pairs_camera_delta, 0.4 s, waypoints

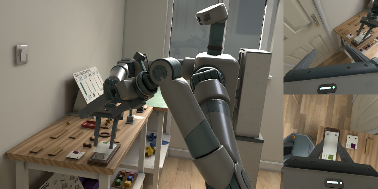R -167 219 1312, -13 98 -14, -98 -11 17, 59. L -127 56 916, -73 45 51, 58 2 81, 128. Base. Camera 1349, 7 -97 -22

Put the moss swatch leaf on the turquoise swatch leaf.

R: position x=+0 y=+1 z=+1 rotation rx=-0.1 ry=+0.5 rz=+0.1 grip=-3 | L: position x=+0 y=+0 z=+0 rotation rx=-0.1 ry=+0.0 rz=+0.1 | base forward=+1 left=+0 turn_left=+0.1
